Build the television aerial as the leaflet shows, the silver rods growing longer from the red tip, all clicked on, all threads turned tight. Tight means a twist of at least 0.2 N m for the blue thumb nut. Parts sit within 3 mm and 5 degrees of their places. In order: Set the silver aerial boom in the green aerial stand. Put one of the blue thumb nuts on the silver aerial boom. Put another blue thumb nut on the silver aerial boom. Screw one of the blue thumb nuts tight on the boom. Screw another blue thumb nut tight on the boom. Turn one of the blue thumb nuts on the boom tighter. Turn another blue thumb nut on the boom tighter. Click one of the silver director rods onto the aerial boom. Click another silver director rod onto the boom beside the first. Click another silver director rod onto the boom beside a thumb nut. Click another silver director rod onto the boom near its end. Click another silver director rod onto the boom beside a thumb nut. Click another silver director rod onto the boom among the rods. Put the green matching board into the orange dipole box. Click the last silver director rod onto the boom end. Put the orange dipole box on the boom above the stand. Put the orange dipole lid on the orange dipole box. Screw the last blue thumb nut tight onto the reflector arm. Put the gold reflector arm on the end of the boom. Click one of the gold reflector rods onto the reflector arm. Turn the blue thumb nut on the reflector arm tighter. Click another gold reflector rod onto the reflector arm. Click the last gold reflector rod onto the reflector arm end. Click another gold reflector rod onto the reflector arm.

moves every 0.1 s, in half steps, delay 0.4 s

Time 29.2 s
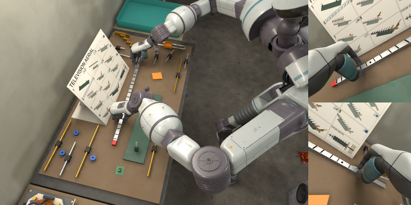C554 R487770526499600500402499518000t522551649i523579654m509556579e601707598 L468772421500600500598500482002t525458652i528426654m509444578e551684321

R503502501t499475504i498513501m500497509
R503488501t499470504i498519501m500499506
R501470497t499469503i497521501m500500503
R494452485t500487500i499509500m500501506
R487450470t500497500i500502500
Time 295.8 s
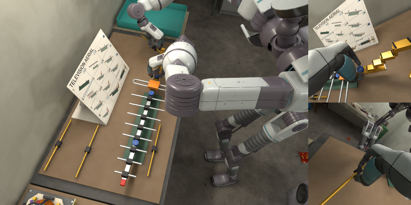C554 R512752539500600499591500458014t524534653i525581654m509556578e575661596 L513751482500600501599500512014t520465653i523416655m509446593e529660375

L501500502498480501500t502500500
L500500500
Lt501500500
Lt500501499
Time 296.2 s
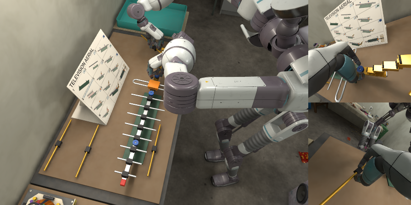C554 R511752539500600499591500458014t524534653i525581654m509556578e575661596 L513751482500600501593499536015t522466653i523416655m509446593e529664381

hold
hold
L498500501t499501500i501505499
L497500499t499502501i501507500
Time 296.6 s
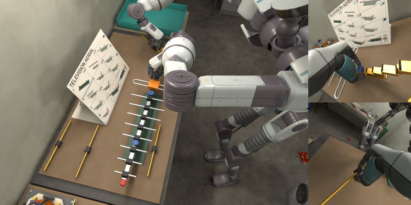C554 R511752539500600499591500458014t524534653i525581654m509556578e574661596 L513751482500600500592500539016t523467653i523416655m509446593e529664383

hold
Li500505500
Li500506500
Li500506500
Lt500495499i501504499
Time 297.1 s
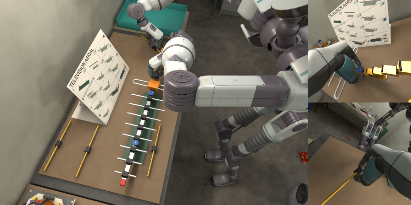C554 R511752539500600499591500458014t524534653i525581654m509556578e574661596 L513751482500600500592500539015t522470653i524421655m509446593e529664383

Rt506539485i506461483 Lt501481496i503516494m500500497
Lt503467489i506529486m500501496
L501500502500502500500t503466488i506531485m500501496
L500498500500514500500t503474492i505525490m500500496
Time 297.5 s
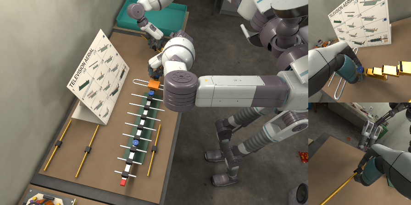C554 R511752539500600499591500458014t524534653i525581654m509556578e574661596 L512751482500600500592500539013t522469653i524425656m509446593e529664382

L500498500502528499500t503472491i505528488m500500496
L500498500502534499500t503468489i505532485m500500496e502480468
L498500501500536500500t505464486i502535482m500500496
Rt504540484i507462483 L498500501500536500500t508465487i501534483m500500496
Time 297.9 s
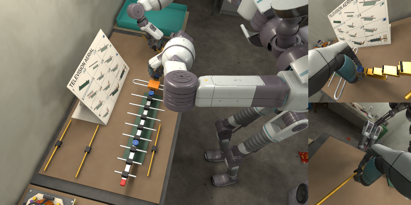C554 R511752539500600499591500458014t524534653i523580654m509556578e574661596 L513751482500600500594500535009t522466653i524426655m509447588e529664382

L499498498502534499500t508464487m500500496
L500498496502534499500t509460484i506538480m500499497e504482460
L501498497502536499500m500499498
L501500497500536500500i508537481m500498498
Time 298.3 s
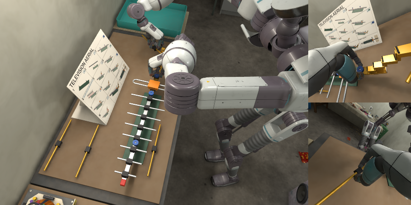C554 R511752539500600499591500458014t524534653i523580654m509556578e574660596 L512751482500600500600500509008t519465653i526427654m509446583e529660375

L499498498502534499500e506486466
L500498500502534499500
L500500500502536499500t501461484
L499498498502536499500
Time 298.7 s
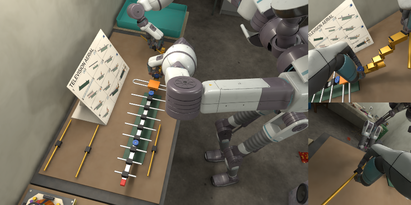C554 R511752539500600499591500458014t523534653i525581654m509556578e574661596 L512751482500600500598500482009t525465653i524427654m509445579e530657368

L501498497500536500500e507484473
L499500498500536500500
L499498498502534499500e507480477
L499498498502534499500
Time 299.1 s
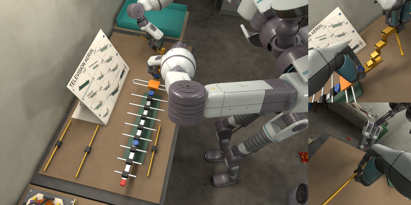C554 R511752539500600499591500458014t523534653i525581654m509556578e575661596 L512751482500600500590500457009t526465653i524427654m509444579e531655362

L499500498502536499500
L498500497502536499500t500461484i508538480e506472490
L498500497500532500500
L498498497500520500500
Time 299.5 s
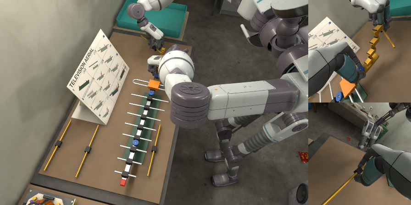C554 R511751539500600499591500458014t523534653i525581654m509556578e575661596 L512751482500600500576500435009t526465653i524427654m509444579e533651358

hold
Lt499461484
hold
L500500500500500500500
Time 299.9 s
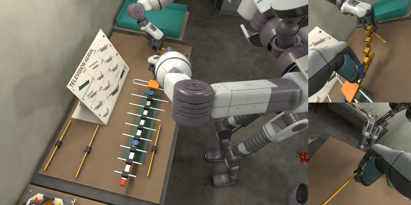C554 R511752540500600499591500458014t523534653i525581654m509556578e575661596 L512751482499600501560501420009t526465653i524427654m509444579e533646357

Lt498462484
hold
hold
L500500500500500500500
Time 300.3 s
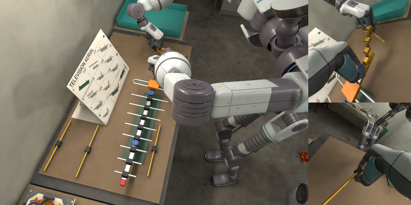C554 R511752539500600499591500458014t523534653i525581654m509556578e575661596 L512751482499600501559501420009t526465653i524427654m509444579e533646357

hold
Lt497461484
hold
Lt498463486i507537482
Lt498482495i503519493
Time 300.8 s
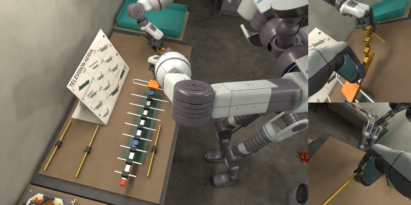C554 R511752539500600499591500458014t523534653i525581654m509556578e575661596 L512751482499600501560501420009t526465653i524427654m509444579e533646357

Lt501500500i500501500
Li500499500
Lt500500499
Lt500500499i500500499
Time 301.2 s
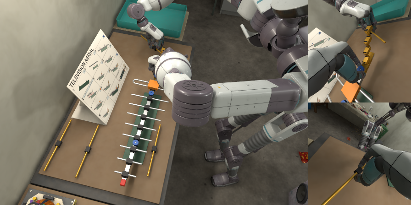C554 R511752539500600499591500458014t523534653i525581654m509556578e575661596 L512751483499600501560501420010t525465653i524426655m509444579e533646357

Lt500501500i500499500
Lt499504500i499495500m500500502
Lt497504501i499491500m500501506
Rt507539485 Lt496502501m500501505
Lt497499500i500496500m500501508
Lt498497500m499500507
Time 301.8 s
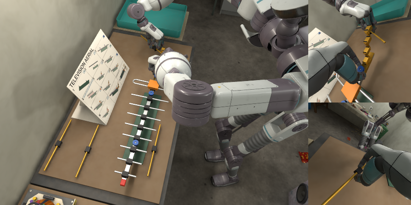C554 R511752539500600499591500458014t523534653i525581654m509556578e575661596 L512751482499600501560501420014t526468653i524423655m509444579e533646357

Lm499500507
Lm500500503
Lm500500502
L500500500499490498500m500500502
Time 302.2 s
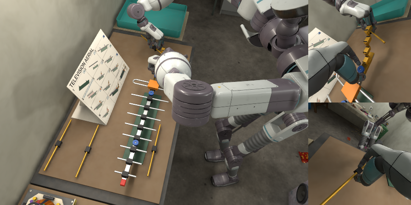C554 R511752539500600499591500458014t524534653i525581654m509556578e575661596 L512751482499600501560501420020t522470653i523415655m509446587e533646357

L502500499499476498500
L503500498500468500500
L502498499500466500500e496524505
L499500498500464500500
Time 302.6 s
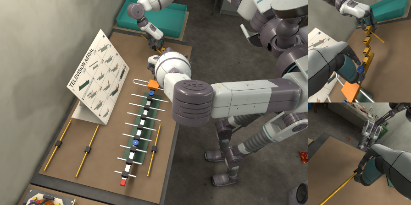C554 R511752539500600499591500458014t524534653i525581654m509556578e575661596 L512751482499600501560501420018t522469653i523415655m509446592e533647357

L500498500500464500500e494516522
L503500501498466501500
L500500500498466501500
L500502500498464501500
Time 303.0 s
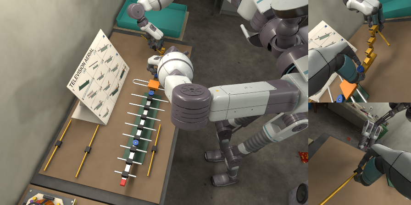C554 R511752539500600499591500458014t524534653i525581654m509556578e575661596 L512751482500600501578500437018t522469653i523415655m508446593e532652358

L500500500498464501500e493510532
L500500500500466500500
L500500500500466500500
L503502501498464501500e493510539
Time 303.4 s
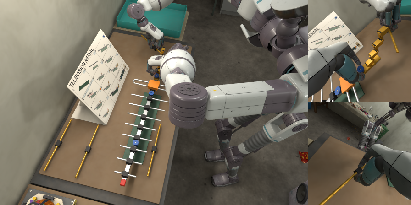C554 R511752539500600499591500458014t524534653i525581654m509556578e575661596 L512751482500600501592500460018t522469653i523415655m508446593e531656362

L501500502498464501500
L501500502497466499500
L500502500497466499500e495510535
L500500500498464501500
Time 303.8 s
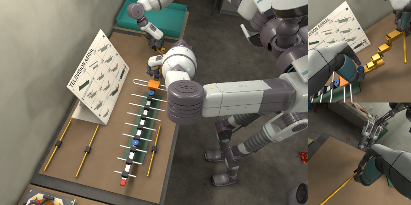C554 R511752539500600499591500458014t524534653i525581654m509556578e574661596 L513751482500600502599500486018t522469653i523415655m508446593e530659369

L500500500498464501500
L500500500500466500500
L500500500500466500500e499512533
L500500500498474501500
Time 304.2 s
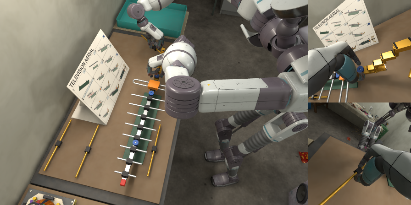C554 R511752539500600499591500458014t524534653i525581654m509556578e575661596 L513751482500600501599500512018t522469653i523415655m508446593e529662376

Rt505539485
hold
hold
hold
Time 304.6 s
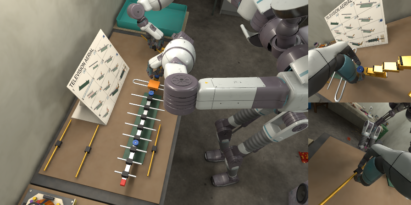C554 R511751539500600499591500458014t524534653i525581654m509556578e575661596 L513751482500600501593500537018t522469653i523415655m508446593e529665382

Lt500499500
Lt500496500i500503500
L498500501t500495500i500504500
Lt500495500i500505500
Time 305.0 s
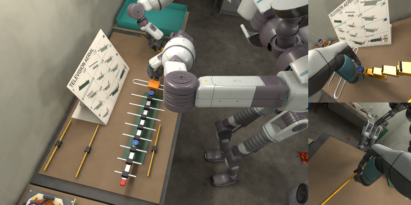C554 R511752539500600499591500458014t524534653i525581654m509556578e575661596 L513751482500600501592500540018t522469653i523415655m508446593e528665382

Lt500500499i500505500
Li500505500
Li501505500
Li501505500
Lt500499500i500501500
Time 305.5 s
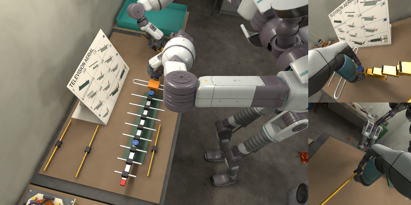C554 R511752539500600499591500458014t524534653i525581654m509556578e575661596 L513751482500600501592500539013t521466654i523420655m508446593e528665383

Lt501482496i502516495m500500498
Lt503467489i505530487m500501496
Lt505458483i508538480
Lm500500496
Lt510459484i503538481m500500496
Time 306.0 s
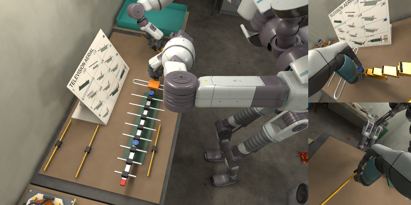C554 R511752539500600499591500458014t524534653i525581654m509556578e575661596 L512751482499600501592500539011t521467653i524425655m508446593e528665382

L501498497i506537481m500500496
Lt513459483m500500496
hold
Lm500500496
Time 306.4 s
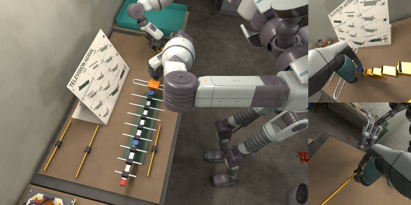C554 R511752540500600499591500458014t524534653i525581654m509556578e575661596 L512751482499600501592500539007t516464652i525427654m508446587e528665383

L501498497499498498500
Lt513459483m500499497
hold
L501498497500510500500
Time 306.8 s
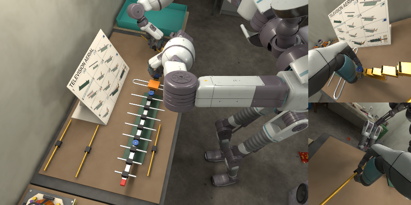C554 R511752539500600499591500458014t524534653i525581654m509556578e575661596 L512751482499600501592500539007t517464652i525427654m509446583e529665383

L501500497500524500500t513458483m500499498
L501500497500532500500
L501498497500534500500e502480468
L500500500502536499500
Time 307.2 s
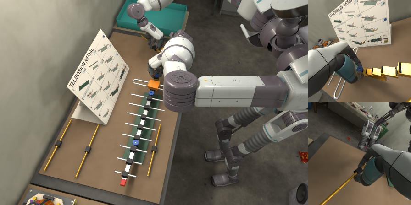C554 R511752539500600499591500458014t524534653i525581654m509556578e575661596 L512751482500600500593500537008t518465653i525427654m509445580e529665382

L500500500502536499500
L500500500500536500500e503484466
L500500500501536502500
L500500500503536501500
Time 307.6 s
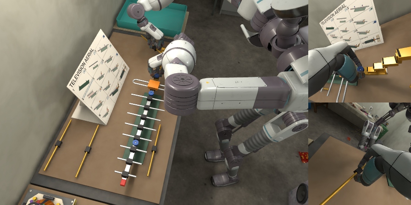C554 R511751539500600499591500458014t524534653i525581654m509556578e574661596 L512751482500600500599500513009t523465653i524427654m509444578e529661376

L500500500502536499500e506484466
L500500500500536500500
L500500500500536500500
L500500500502534499500t504458482
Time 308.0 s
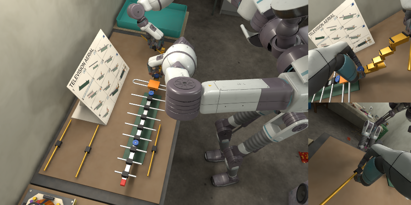C554 R511752539500600499591500458014t524534653i525581654m509556578e575661596 L512751482500600500599500486009t524465653i524427654m509444578e530659368

L502500499502534499500e507486473
L501500497502536499500
L499500498502536499500
L499500498502536499500e507482480
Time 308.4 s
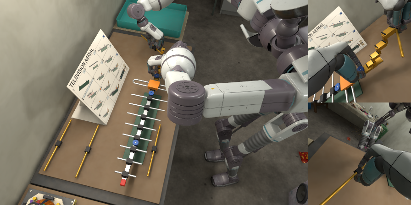C554 R511752539500600499591500458014t524534653i525581654m509556578e575661596 L512751482500600500592500460009t525465653i524427654m509444578e531656363

L499500498500536500500
L499500498500536500500
L499500498502534499500e505472492
L499500498502526499500t502459483
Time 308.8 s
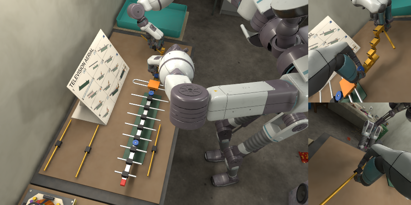C554 R511752539500600499591500458014t524534653i525581654m509556578e575661596 L512751482500600500578500437009t525465653i524426655m509444578e532652358

hold
hold
Lt500461485i507537482
Lt500480494i503519493
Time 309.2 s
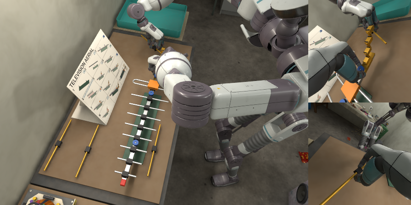C554 R511752539500600499591500458014t524534653i525581654m509556578e575661596 L512751482500600501560501420009t526464653i524426655m509444578e533647357

Lt500501500i500501500
Li500499500
Lt500501500
hold
Lt500501500i500500499
Lt499505499i499495499m500500502
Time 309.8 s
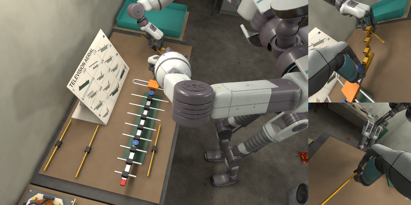C554 R511752539500600499591500458014t524534653i525581654m509556578e575661596 L512751482500600501560501420011t526466653i524424655m509444578e533647357

Lt497506500i499492500m500501506
Lt496503500m500501505
Lt497499500m500501508
Lt498497500m500500506
Li500501500m500499505
